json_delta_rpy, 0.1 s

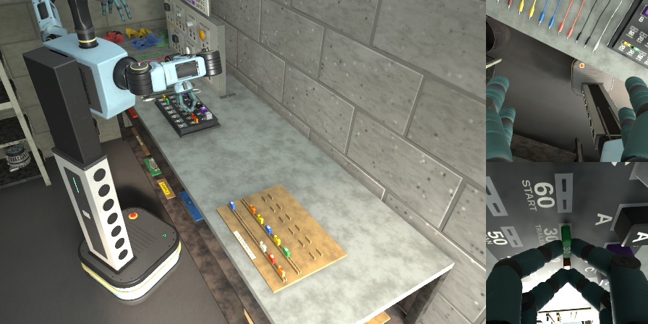R 387 -146 916, -14 -42 -89, 90 -43 6, 1, tips 17 -9 129, 19 8 130, -19 5 131, -19 -4 131. L 401 272 1261, 0 0 -100, 0 -100 0, 112, tips 19 66 131, 19 -66 131, -19 -66 131, -19 66 131. Base. Camera -718 -1222 1828, 64 44 -63, 58 -82 1

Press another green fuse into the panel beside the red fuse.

{"right": {"position": {"x": 0.1, "y": -0.3, "z": -2.3}, "grip": 0.00}}
